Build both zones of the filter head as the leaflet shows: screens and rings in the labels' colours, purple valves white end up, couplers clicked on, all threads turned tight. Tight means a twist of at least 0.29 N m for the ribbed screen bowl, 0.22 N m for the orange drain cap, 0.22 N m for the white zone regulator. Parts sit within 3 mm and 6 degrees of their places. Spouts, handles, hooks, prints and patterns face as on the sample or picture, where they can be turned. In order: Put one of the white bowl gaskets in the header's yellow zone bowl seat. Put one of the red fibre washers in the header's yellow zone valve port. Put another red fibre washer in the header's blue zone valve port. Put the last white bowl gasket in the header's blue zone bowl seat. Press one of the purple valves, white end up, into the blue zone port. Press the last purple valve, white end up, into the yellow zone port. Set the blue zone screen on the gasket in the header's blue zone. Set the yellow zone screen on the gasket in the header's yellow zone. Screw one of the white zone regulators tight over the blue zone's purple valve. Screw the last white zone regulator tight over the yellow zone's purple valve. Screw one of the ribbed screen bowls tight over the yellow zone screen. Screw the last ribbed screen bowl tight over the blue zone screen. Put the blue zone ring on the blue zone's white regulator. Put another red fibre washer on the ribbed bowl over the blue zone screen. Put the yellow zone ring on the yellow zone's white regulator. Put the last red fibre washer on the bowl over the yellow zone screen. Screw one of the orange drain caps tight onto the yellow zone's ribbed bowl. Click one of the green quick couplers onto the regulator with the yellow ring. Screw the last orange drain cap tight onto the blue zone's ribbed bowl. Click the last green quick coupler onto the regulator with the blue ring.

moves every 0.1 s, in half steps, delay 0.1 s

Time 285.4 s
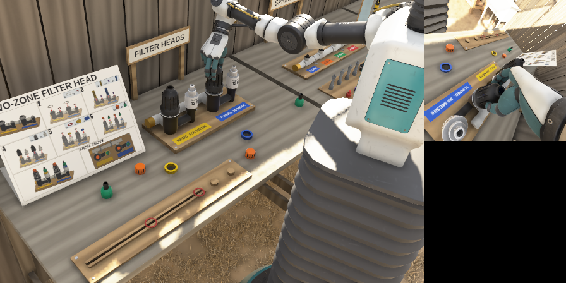C540 R519704586500600500457500410047t515516624i524578625m506578625r490543556l478542550e577645550

R503500495500536500500
R503502497500552500500
R503502495500564500500
R503500495498572500500
R503502495498584500500
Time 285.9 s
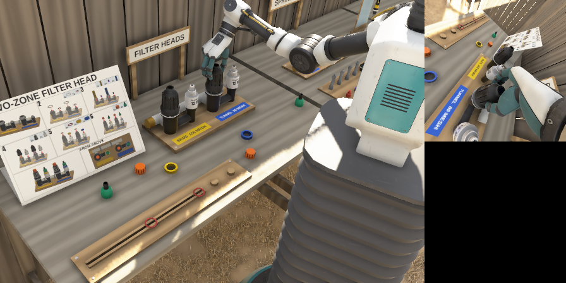C540 R519704586500600501424500435047t516516624i524578625m506578625r490543556l478542550e589661548

R503502495500596500500
R503502495500606500500
R503502495500608500500
R503502495500608500500
R503502495500608500500
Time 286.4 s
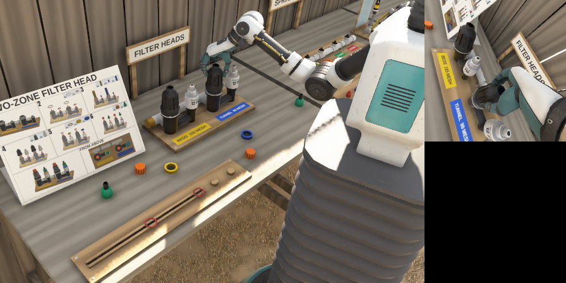C540 R519705586500600500402500520047t516516624i524578625m506578625r490543556l478542550e602678537

R501502496500608500500
R503502495500608500500
R503502495500608498500
R501502496500608498500
R503502495500610498500
